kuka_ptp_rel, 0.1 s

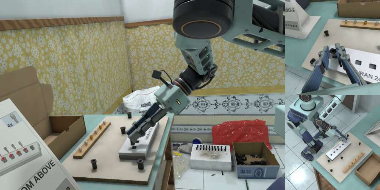R joints 156 -67 108 139 130 98 46, 498 -131 83, 80 21 -57, 26 -97 0, 20. Torso joints 283. Base. Camera 456 513 396, 1 -96 -29, -99 2 -11

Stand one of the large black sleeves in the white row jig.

PTP_REL {A1 0.18, A2 -0.16, A3 -0.24, A4 -0.50, A5 -0.83, A6 0.07, A7 0.07}
GRIP(0.0)
